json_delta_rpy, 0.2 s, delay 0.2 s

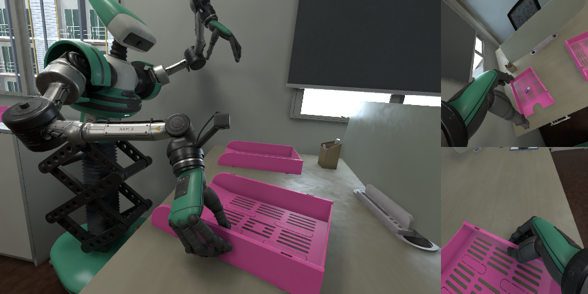R 640 -537 42, 63 7 -77, -19 -95 -24, 6, tips 15 32 124, 21 52 125, 4 53 125, -13 56 121, -28 51 109. L 512 31 428, 0 0 -100, -100 0 0, 96, tips 15 12 123, 21 -106 124, 4 -106 125, -13 -107 122, -28 -104 102. Camera 671 -852 287, -15 96 -24, 98 17 7

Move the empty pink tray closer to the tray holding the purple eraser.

{"right": {"position": {"x": -0.1, "y": -0.1, "z": 8.2}, "grip": 0.00, "thumb": {"thumb_x": -0.1, "thumb_y": 1.2, "thumb_z": 0.8}, "index": {"index_x": 0.2, "index_y": -2.2, "index_z": 0.6}, "middle": {"middle_x": 0.5, "middle_y": -2.7, "middle_z": -0.8}, "little": {"little_x": 0.0, "little_y": -2.1, "little_z": 0.0}}, "left": {"position": {"x": 0.0, "y": -0.1, "z": 0.0}}}
